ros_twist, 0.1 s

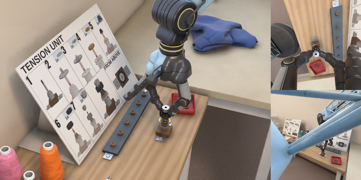R 614 -81 97, 1 0 -100, 91 -40 1, 17, tips 0 -21 176, 30 110 169, 0 19 178, -30 111 167. Camera 532 808 778, 15 -80 -58, -98 -20 2

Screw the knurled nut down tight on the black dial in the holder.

twist: {linear: {x: -0.003, y: 0.004, z: 0.003}, angular: {x: 0.01, y: 0.00, z: -1.56}}
gripper: {position: 0.002}
thumb: {thumb_x: 0.000, thumb_y: 0.000, thumb_z: 0.000}
index: {index_x: 0.000, index_y: 0.000, index_z: 0.000}
middle: {middle_x: 0.000, middle_y: 0.000, middle_z: 0.000}
ring: {ring_x: 0.000, ring_y: 0.000, ring_z: 0.000}
